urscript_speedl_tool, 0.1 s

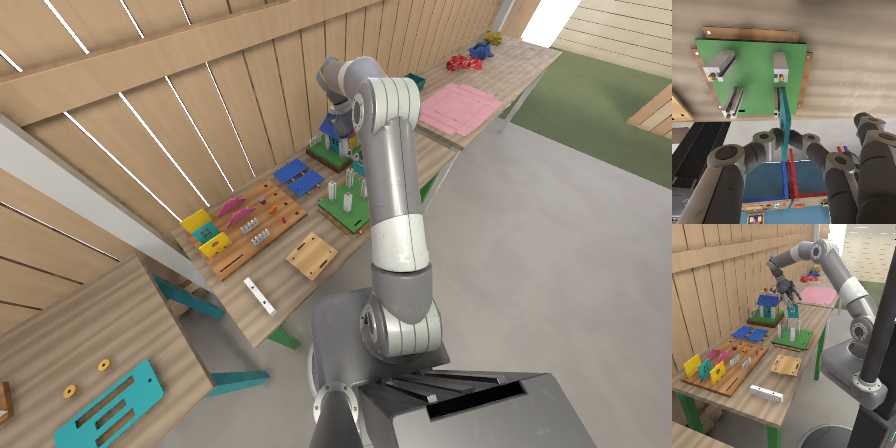R 89 589 691, 35 91 -22, 69 -10 71, 0, tips 0 -11 175, 30 99 175, 0 12 177, -30 95 176. Base. Camera 813, 0 84 54, 100 0 0

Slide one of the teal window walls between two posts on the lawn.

speedl(in_tool([0.002, 0.003, -0.006, -0.07, 0.44, -0.07]), a=5)
rq_move(254)
set_thumb([0.000, 0.000, 0.000])
set_index([0.000, 0.000, 0.000])
set_middle([0.000, 0.000, 0.000])
set_ring([0.000, 0.000, 0.000])
set_base([0.000, 0.000, 0.00])
